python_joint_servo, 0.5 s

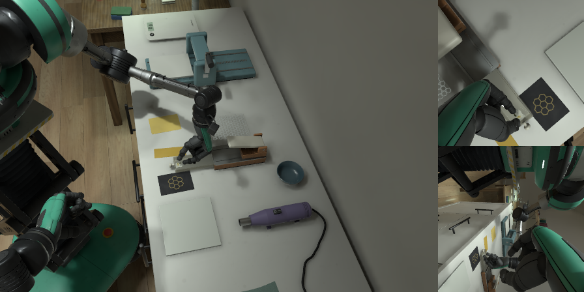R joints 42 47 -41 109 -62 77 58, 383 -41 1078, 30 71 -64, -88 46 10, 14, tips 15 26 125, 15 67 125, 6 43 74, -10 40 66, -21 39 60. L joints 9 34 2 95 52 -103 49, 388 298 888, -45 -63 -63, -56 -35 75, 0, tips 15 -35 124, 16 -59 125, 5 -40 64, -10 -38 59, -21 -38 54. Torso joints 350. Camera 776 -222 1815, -28 54 -80, 85 53 6
right.servo_j([0.731, 0.815, -0.708, 1.910, -1.087, 1.344, 1.017])
right.gripper.move(0.014)
right.move_thumb(0.015, 0.026, 0.125)
right.move_index(0.015, 0.067, 0.125)
right.move_middle(0.006, 0.043, 0.074)
right.move_ring(-0.010, 0.040, 0.066)
right.move_little(-0.021, 0.039, 0.060)
left.servo_j([0.164, 0.601, 0.029, 1.665, 0.912, -1.796, 0.857])
left.gripper.move(0.000)
left.move_thumb(0.015, -0.035, 0.124)
left.move_index(0.016, -0.059, 0.125)
left.move_middle(0.005, -0.040, 0.064)
left.move_ring(-0.010, -0.038, 0.059)
left.move_little(-0.021, -0.038, 0.054)
torso.move(0.350)

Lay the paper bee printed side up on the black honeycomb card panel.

right.servo_j([0.731, 0.816, -0.707, 1.910, -1.085, 1.344, 1.017])
right.move_middle(0.006, 0.044, 0.074)
left.servo_j([0.172, 0.635, 0.003, 1.656, 0.965, -1.785, 0.876])
left.move_index(0.016, -0.060, 0.125)
left.move_middle(0.005, -0.041, 0.065)
left.move_little(-0.020, -0.038, 0.055)
